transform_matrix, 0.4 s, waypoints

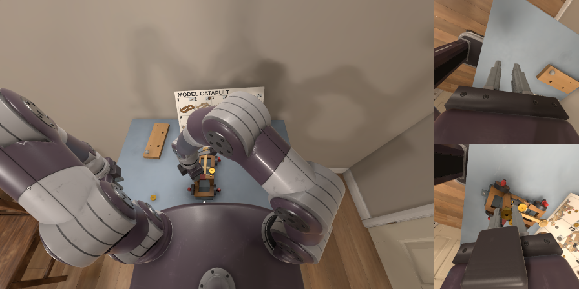R 288 94 142, -1 -1 -100, 83 56 -1, 25. L 240 374 171, 0 -1 -100, 97 22 0, 26. Base. Head 0 57. Camera 10 2 808, 54 0 -84, 0 -100 0
right matrix: -0.561 0.828 -0.007 0.288 0.828 0.561 -0.013 0.094 -0.007 -0.013 -1.000 0.142; gripper: 0.025
left matrix: -0.223 0.975 -0.001 0.240 0.975 0.223 -0.011 0.374 -0.010 -0.003 -1.000 0.171; gripper: 0.026
base: 0.000 0.000 0.000
head: 0.000 1.001

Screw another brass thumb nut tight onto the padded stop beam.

right matrix: 0.320 0.947 -0.007 0.288 0.947 -0.320 -0.004 0.094 -0.006 -0.005 -1.000 0.141; gripper: 0.000
left matrix: -0.223 0.975 -0.002 0.241 0.975 0.223 -0.010 0.374 -0.010 -0.004 -1.000 0.171
